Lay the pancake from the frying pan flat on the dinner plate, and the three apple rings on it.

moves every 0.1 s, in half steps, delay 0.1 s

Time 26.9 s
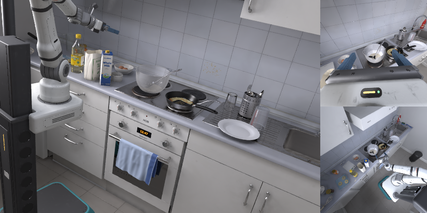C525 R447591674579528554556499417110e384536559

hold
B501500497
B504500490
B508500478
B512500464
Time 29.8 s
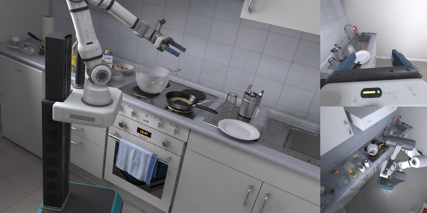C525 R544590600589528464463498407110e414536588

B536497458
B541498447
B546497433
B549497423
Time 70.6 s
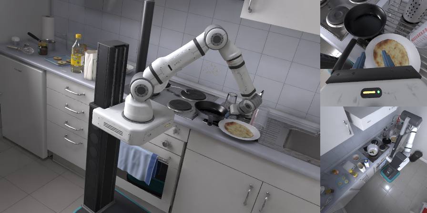C525 R622671614493572569599499511049e567557574

R421500534501534502500
R425504532500532500500
R430508529500530500500
R446516520500522500500
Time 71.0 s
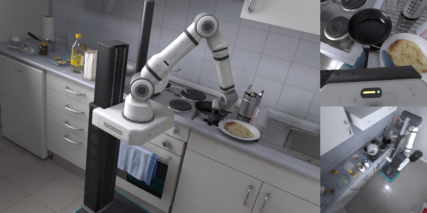C525 R606672621510572569599499486049e555548578

R468522512501514502500
R487516506
R496506501500502500500
hold
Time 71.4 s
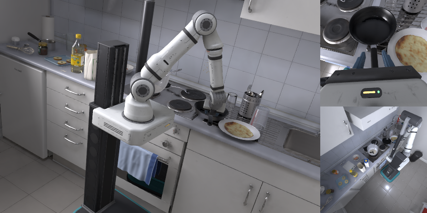C525 R601675622515572568598500479049e555548579

hold
R504514505493498504500
R505528509485498505500
R505536515486498502500
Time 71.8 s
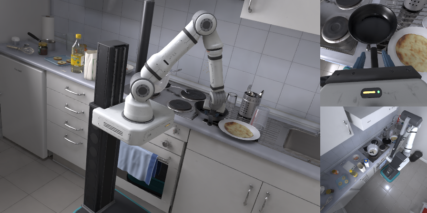C525 R601677623513574565598500480049e556548580

R503538516490498501500
R503534513494500502500
R502526509
R500514506
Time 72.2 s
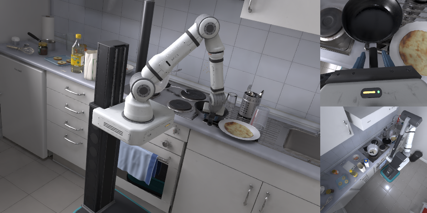C525 R602685626512579560598501480049e560552584

R500504503
hold
R500500500499500498460
R500500500499500498460
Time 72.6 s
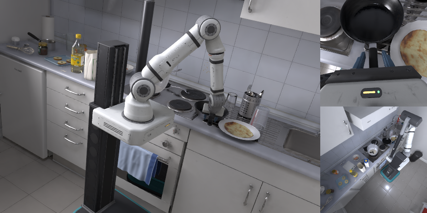C525 R602686626512579560598500480049e562553585

R500498500500500500460
R500498500500500500460
hold
hold
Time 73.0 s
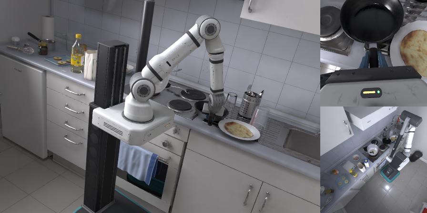C525 R602686626512579560598500480024e561553585

hold
hold
R500484500507500499500
R500468503513500497500
R500450506511496498500
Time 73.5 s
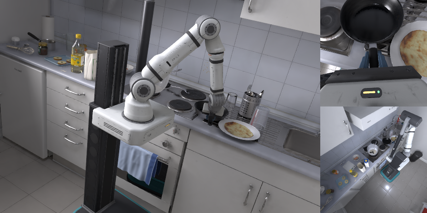C525 R602684626513577562598500480024e560552584

R498444510507490499500
R493454519504480499500
R488472532504470499500
R486486539504464499500
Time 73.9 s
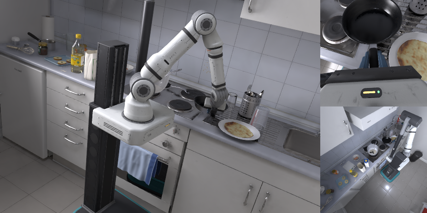C525 R601675629505576565600500492024e555548585

R487490537504464499500
R486492536504464499500
R486492536506464500500
R487492537504464502500
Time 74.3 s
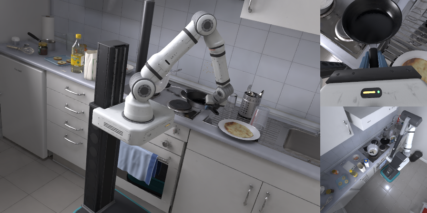C525 R598674636489576564598500517024e557550588

R489492536503466500500
R487492534504466499500
R486494533506464500500
R489494533504464502500
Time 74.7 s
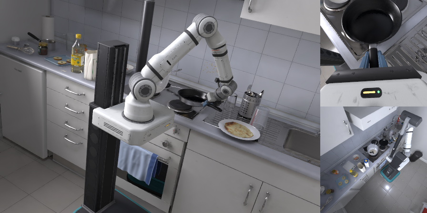C525 R595673645469576557588500547024e560554595

R489492533504464502500
R487492534504464502500
R488496532504466502500
R491506529503470503500
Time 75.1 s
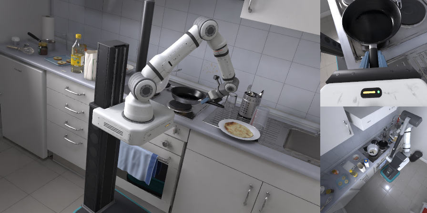C525 R593672651455576548573500568024e562558601

R493516522503476503500
R495530512504488502500
R498540504
R502536499500500500500
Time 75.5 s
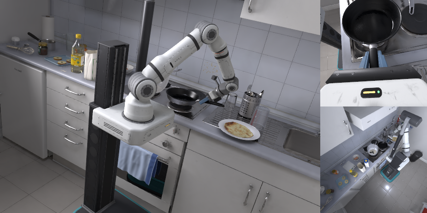C525 R591676656448576539560500580024e565563607

R502530499496498495526
R497516500
R497506500
hold
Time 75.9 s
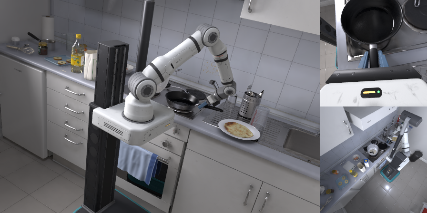C525 R591683656449578537559500581032e567566608

R502500499
hold
hold
hold
R508472493
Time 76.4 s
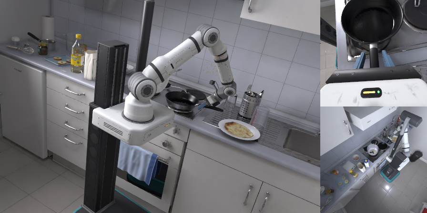C525 R591683656449577538559500581050e568566608

R516444491
R511432504
R501438526501500502500
R487458561502500506500
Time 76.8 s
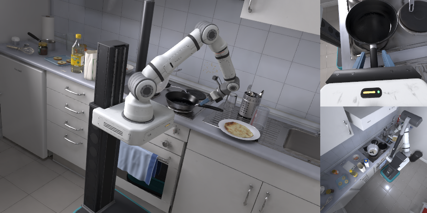C525 R593672656449577538559500581050e563560606

R475482587502502506497
R470498597504502505500
R468504598505500506500
R470506597505500506500
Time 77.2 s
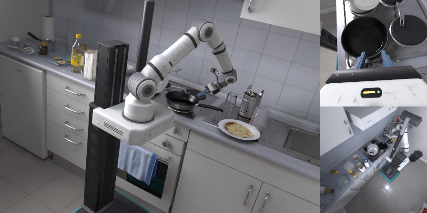C525 R588668675446575540560500580047e561563616

R470508600505502506500
R470508600505502506500
R470510597504502505500
R470510597505502503500
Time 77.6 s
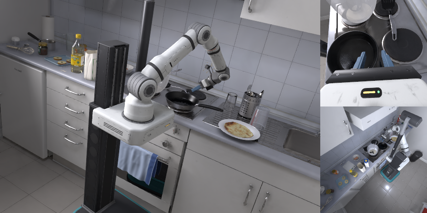C525 R582670694444571542560501580047e560568624

R470510597507502505500
R470512597505502506500
R471514596505502506500
R473518592
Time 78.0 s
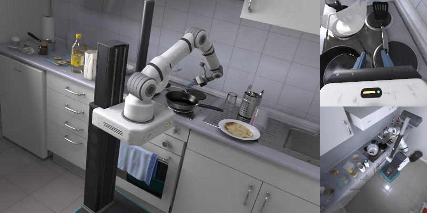C525 R574672717441567544561501580047e557580638

R475522579505502503500
R483524557
R492524536
R496514517501500502500
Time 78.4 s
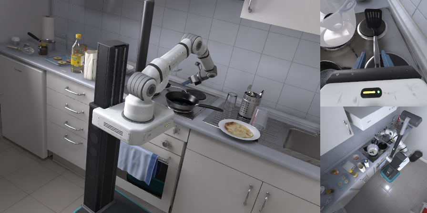C525 R570677733440565546561500579047e556589646

R500506506
hold
hold
R497514500504502505500
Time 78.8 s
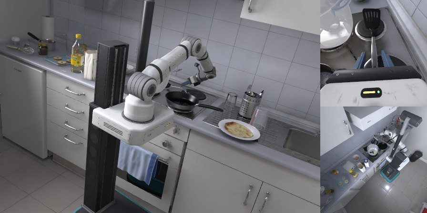C525 R569678734439564547561500579047e556590646

R493530504508502509500
R491538508508500509500
R488536510507500508500
R487530509
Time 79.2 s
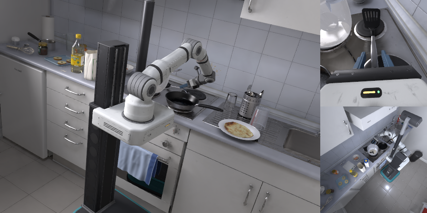C525 R568684735436559549561500579047e558595647

R488522508
R494510505
hold
R500500500
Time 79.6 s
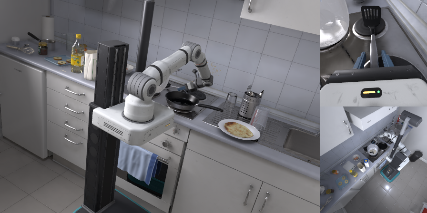C525 R566689737435557550561500579047e558599649

R500500500500500500460
R500500500500500500460
R500500500500500500460
hold
R500500500500500500462
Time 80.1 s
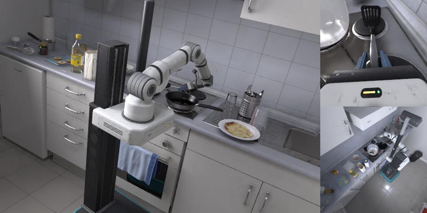C525 R566689737435557550561500579029e558599649

hold
hold
hold
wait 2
R500472500
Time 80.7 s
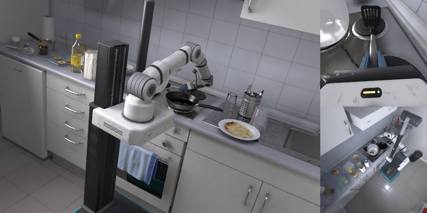C525 R566689737435557550561500579022e558599649

R505444496
R525430484499504498500
R552434469497510497500
R573444456497514497500
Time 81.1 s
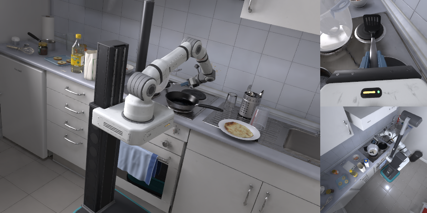C525 R572676733438559552564500577022e558589644

R581454447497516497500
R581460441495516497500
R581462438495514497500
R579464432496512495500
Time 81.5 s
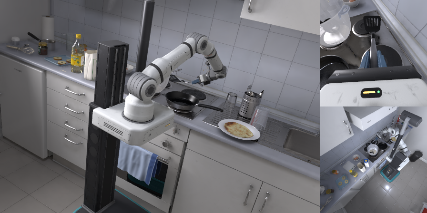C525 R587668723446562556572500569022e562583636

R575464428495510494500
R566466420493506495500
R558466417495504497500
R550466410495500497500
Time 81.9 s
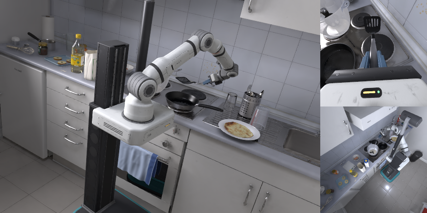C525 R603660706452566557576500564022e566576626

R539466404495496494500
R522468400495490494500
R508470396493486495500
R496472393493484495500
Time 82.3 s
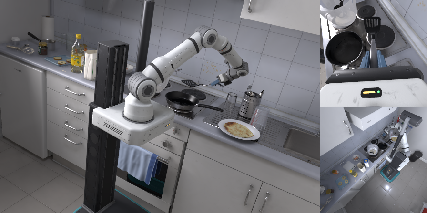C525 R610653685452571552574500568022e567569615

R483472394495482494500
R470476394495478494500
R463484398493476495500
R462500409492478494500
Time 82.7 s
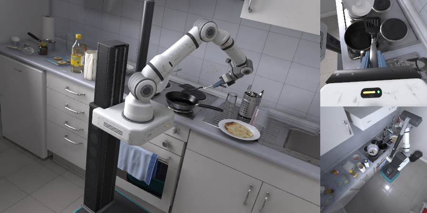C525 R605648659449576541562500579022e561558602

R465520425492482491500
R478548456491488487500
R494570484489494484500
R502576499490498485500
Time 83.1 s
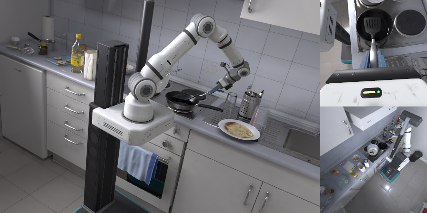C525 R600655648452582532555500584022e558554600

R503570500492500488500
R502554499495500494500
R500540500497500497524
R500520500
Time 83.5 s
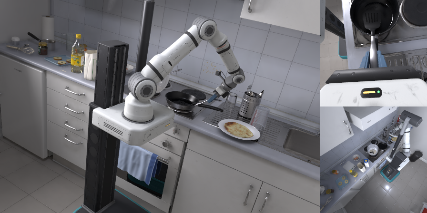C525 R601669648457586527554500584022e562558603

hold
hold
hold
hold
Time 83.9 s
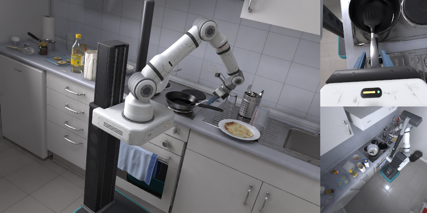C525 R601670648458586527554500584046e562558603

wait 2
R507472496
R512440492
R511418491500504500500
R508412493501510502507
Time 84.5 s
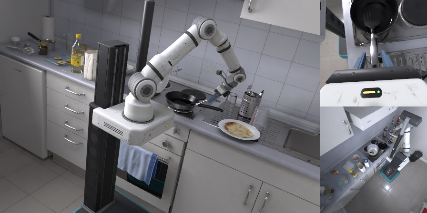C525 R602664647458586527554500584046e560556602

R504420499505520506500
R500432503508528509513
R498446504508532509500
R498454504508532509506
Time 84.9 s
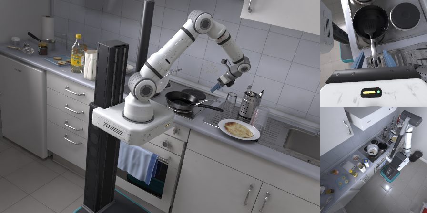C525 R603647647459584536566500575059e553550596

R498460504508534509500
R500464503509534508505
R498466501511532507500
R501466502510532505505
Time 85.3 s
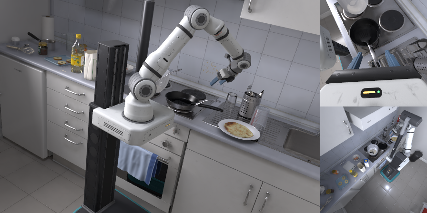C525 R603637648466578552584500554070e546544591

R503468503510534505500
R500468503511534504500
R501468502511532504500
R501466502511532504500
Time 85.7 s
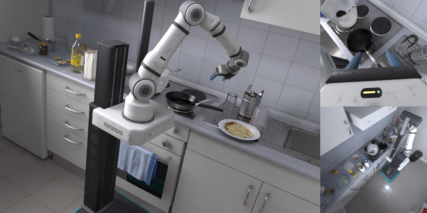C525 R603630648479573565595500532075e538539586

R504466502513534502500
R503468500511532501503
R502468499511530501500
R503470500511530501500
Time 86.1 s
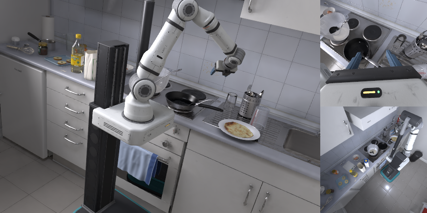C525 R603623648494566575600500508077e529536583

R503476500508524501500
R502482499506518500500
hold
R500498500
